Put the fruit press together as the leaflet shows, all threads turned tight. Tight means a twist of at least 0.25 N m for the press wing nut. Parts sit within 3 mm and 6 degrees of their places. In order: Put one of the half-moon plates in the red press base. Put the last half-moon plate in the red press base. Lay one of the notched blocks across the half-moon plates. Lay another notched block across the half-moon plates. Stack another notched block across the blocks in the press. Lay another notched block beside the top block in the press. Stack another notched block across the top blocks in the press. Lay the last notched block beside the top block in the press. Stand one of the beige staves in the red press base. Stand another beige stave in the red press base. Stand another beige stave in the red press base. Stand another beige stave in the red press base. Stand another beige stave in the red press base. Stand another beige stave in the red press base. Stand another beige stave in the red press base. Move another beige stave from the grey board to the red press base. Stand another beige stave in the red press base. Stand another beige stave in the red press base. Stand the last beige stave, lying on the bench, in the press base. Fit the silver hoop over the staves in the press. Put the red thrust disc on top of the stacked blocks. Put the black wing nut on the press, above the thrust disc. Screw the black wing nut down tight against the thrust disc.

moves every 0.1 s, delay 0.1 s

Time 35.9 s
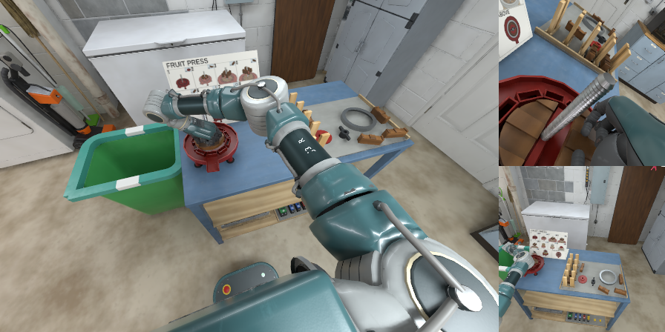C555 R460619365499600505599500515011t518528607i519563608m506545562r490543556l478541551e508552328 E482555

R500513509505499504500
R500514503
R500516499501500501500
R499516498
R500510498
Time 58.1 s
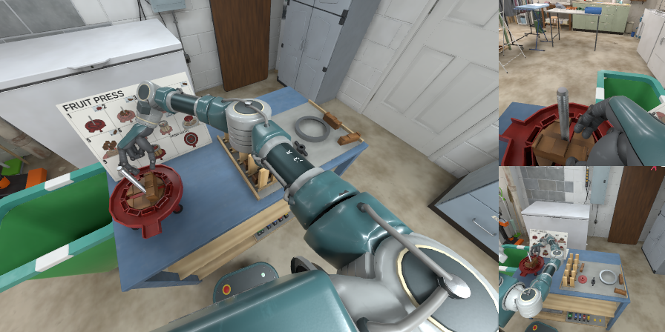C555 R416604328516584448406497466033t516523624i523571626m507571626r490540566l478539559e502560325 E482555

R557497522503524500500
R562500525504527500500t500499500e590491510
R565501526504529500500e589489500
R565501526504529500500e583488491
R565502526504529499500e576486484
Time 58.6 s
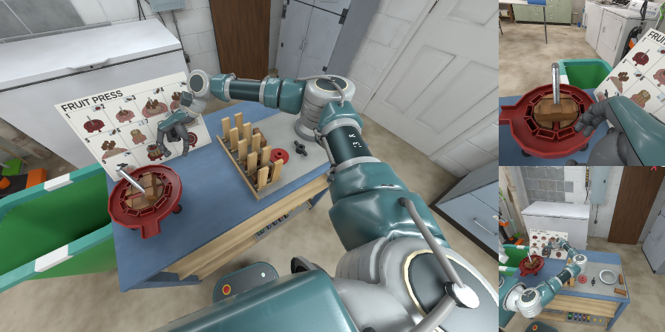C555 R443600339493587452400497509038t515520624i523573626m507574626r490540566l478539559e546553332 E482555

R564503526504529498500e569485478
R564502526504529497500e562486474
R564502526504529497500e557486470
R564502526503529497500e551488468
R564502525503529496500e545491467
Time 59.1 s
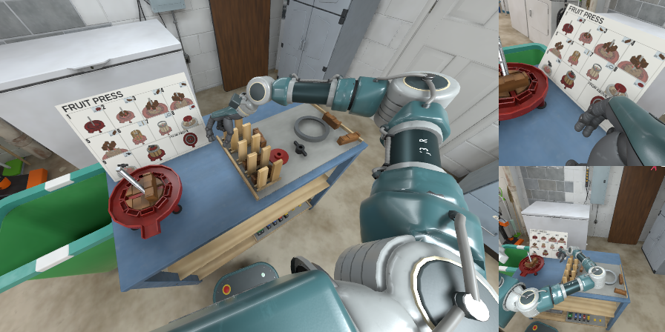C555 R476602354474591467418497557039t515520624i523573626m507574626r490540566l478539559e580546320 E482555

R563501526503529496500e537495469
R563502526502529495500e532498470
R563502526502529495500e527501472
R562502526502529495500e525505473
R562501526501529495500e519503477
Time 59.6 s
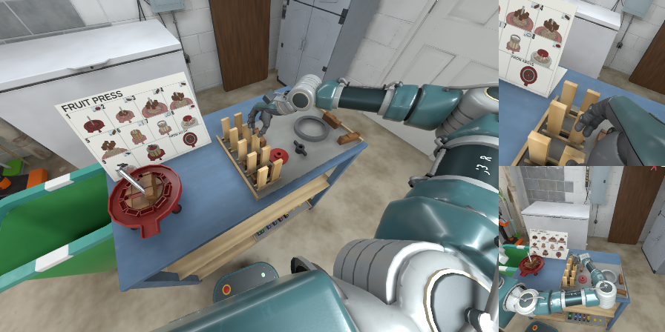C555 R508603368468594486457498590039t515520624i523573626m507574626r490540566l478539559e599543304 E482555

R563502526501529495500
R562502527501529495500
R562502527500530494500
R562502527499530494500
R562501527499530495500
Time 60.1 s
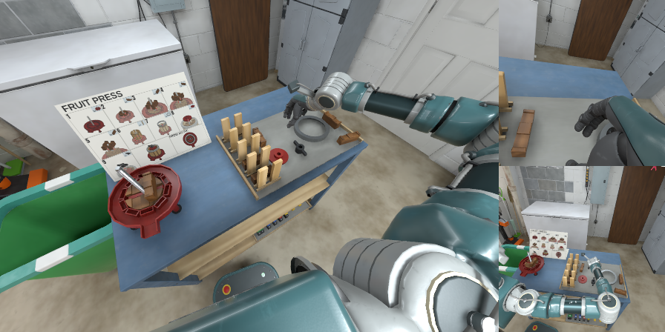C555 R541604382472596503507499600039t515520624i523573626m507574626r490540566l478539559e607545294 E482555

R562502527498530495500e497497504
R562502528498530495500e493495510
R562501529498529495500e489494515
R562501528497529495500
R561502528497529496500
